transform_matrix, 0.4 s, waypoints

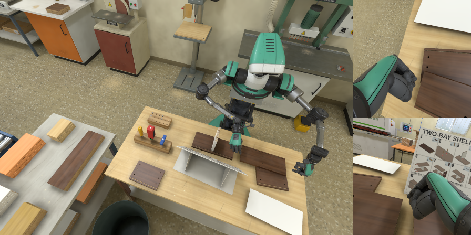R 627 20 84, 35 43 -83, 94 -14 32, 0, tips 21 44 80, 18 48 125, 6 44 74, -10 40 66, -22 38 60. L 630 370 95, -21 -41 -89, -62 -65 44, 0, tips 21 -44 80, 17 -48 125, 7 -44 74, -10 -41 66, -22 -39 60. Base. Camera 1310 -230 1209, -57 -19 -80, -35 94 3
right matrix: -0.016 0.938 0.346 0.627 0.890 -0.144 0.432 0.020 0.455 0.315 -0.833 0.084; gripper: 0.000; thumb: 0.021 0.044 0.080; index: 0.018 0.048 0.125; middle: 0.006 0.044 0.074; ring: -0.010 0.040 0.066; little: -0.022 0.038 0.060
left matrix: 0.754 -0.621 -0.211 0.630 -0.646 -0.646 -0.407 0.370 0.117 0.444 -0.888 0.095; gripper: 0.000; thumb: 0.021 -0.044 0.080; index: 0.017 -0.048 0.125; middle: 0.007 -0.044 0.074; ring: -0.010 -0.041 0.066; little: -0.022 -0.039 0.060
base: 0.000 0.000 0.000

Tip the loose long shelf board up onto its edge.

right matrix: -0.016 0.938 0.346 0.627 0.890 -0.144 0.432 0.021 0.455 0.315 -0.833 0.084; index: 0.017 0.048 0.125; middle: 0.006 0.043 0.075; ring: -0.010 0.040 0.067; little: -0.022 0.038 0.059
left matrix: 0.625 -0.735 -0.262 0.636 -0.778 -0.561 -0.283 0.368 0.061 0.381 -0.923 0.092; little: -0.023 -0.039 0.061
